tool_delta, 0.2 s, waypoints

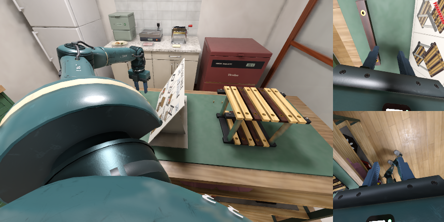R 513 242 -218, -1 100 1, -24 0 -97, 46. L -146 438 654, 0 100 0, 91 0 -41, 46. Base. Head 57 43. Camera 564, 0 68 73, 100 0 0

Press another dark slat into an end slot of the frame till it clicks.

R500500500 L499456539500500473500 E499500
